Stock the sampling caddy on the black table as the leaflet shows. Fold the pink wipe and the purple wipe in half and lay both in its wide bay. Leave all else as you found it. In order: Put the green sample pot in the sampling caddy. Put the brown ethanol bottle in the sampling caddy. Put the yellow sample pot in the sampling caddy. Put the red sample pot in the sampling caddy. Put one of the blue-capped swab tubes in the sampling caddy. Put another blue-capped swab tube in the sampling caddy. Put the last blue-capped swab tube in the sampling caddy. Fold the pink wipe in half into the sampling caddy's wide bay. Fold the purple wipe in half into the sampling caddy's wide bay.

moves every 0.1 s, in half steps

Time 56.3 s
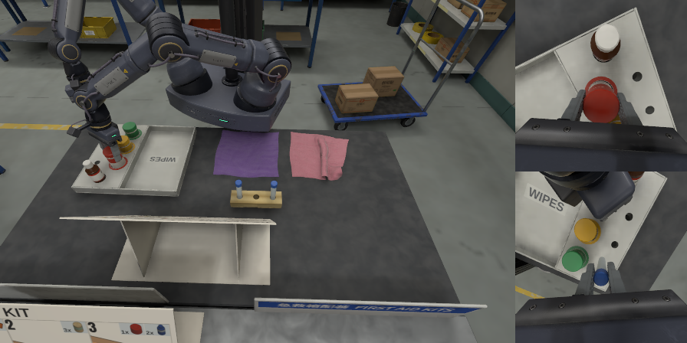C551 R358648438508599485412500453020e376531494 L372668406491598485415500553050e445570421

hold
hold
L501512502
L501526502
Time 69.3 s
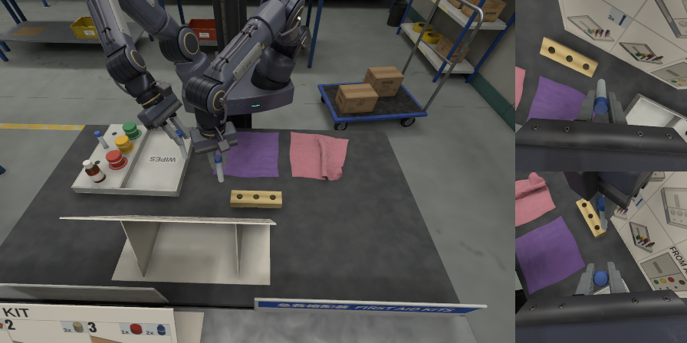C551 R443628386544587478455500411020e394532457 L468636370500600500405500469020e517555432

B480440433
B479436428
B479434427
B479435428
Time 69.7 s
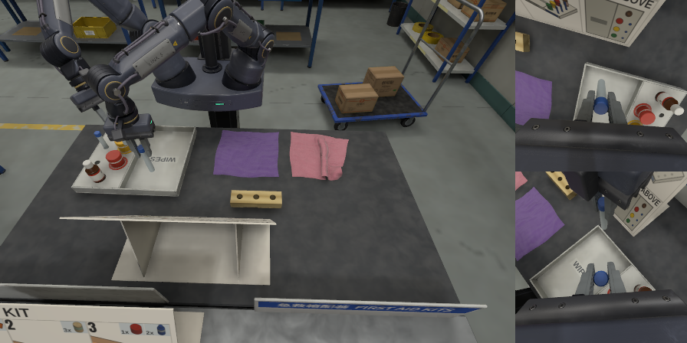C551 R390628403539587469437501423020e358532481 L411636381501600500401501490020e473555431

B478435428
B480440433
B481443437
B484449443
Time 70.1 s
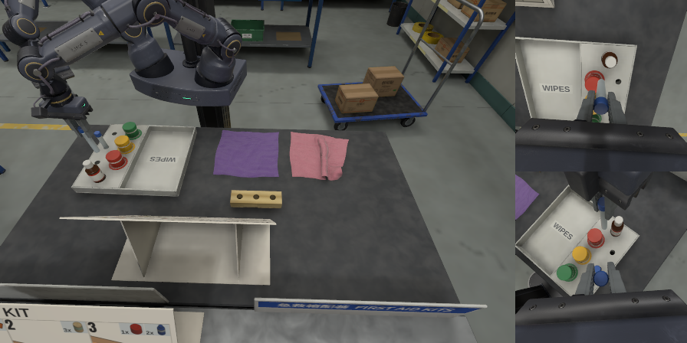C551 R345628429532587462423500436020e328532513 L362636403501600500400501509020e431555440

B487457452
B489464460
B492473470
B495483481
